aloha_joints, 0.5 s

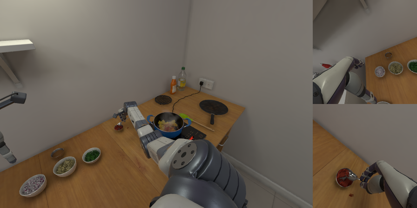R joints 40 29 22 46 15 -51 -20, 650 -628 869, 8 -11 -99, 93 -34 11, 2, tips 15 39 125, 24 55 125, 6 55 126, -11 43 57, -22 41 52. L joints 84 0 -65 77 43 -98 63, 619 -84 1167, 0 0 -100, -100 0 0, 96, tips 15 12 123, 21 -106 124, 4 -106 125, -13 -107 122, -28 -104 102. Torso joints 767. Base. Head -63 33. Camera 91 -80 1499, 38 -75 -55, -89 -46 0
[1.472, 0.008, -1.136, 1.347, 0.744, -1.719, 1.103, 1.00, 0.015, 0.012, 0.123, 0.021, -0.106, 0.124, 0.004, -0.106, 0.125, -0.013, -0.107, 0.122, -0.028, -0.104, 0.102, 0.693, 0.511, 0.388, 0.798, 0.269, -0.882, -0.342, 0.02, 0.015, 0.039, 0.125, 0.024, 0.055, 0.125, 0.006, 0.055, 0.126, -0.011, 0.043, 0.057, -0.022, 0.041, 0.052, 0.767, 0.000, 0.000, 0.000, -1.098, 0.577]

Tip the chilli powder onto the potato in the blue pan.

[1.472, 0.009, -1.136, 1.348, 0.744, -1.719, 1.103, 1.00, 0.015, 0.012, 0.123, 0.021, -0.106, 0.124, 0.004, -0.106, 0.125, -0.013, -0.107, 0.122, -0.028, -0.104, 0.102, 0.691, 0.436, 0.243, 0.898, -0.271, -0.961, 0.068, 0.00, 0.015, 0.048, 0.122, 0.023, 0.052, 0.124, 0.005, 0.050, 0.123, -0.011, 0.043, 0.057, -0.021, 0.041, 0.052, 0.767, 0.000, 0.000, 0.000, -1.097, 0.577]
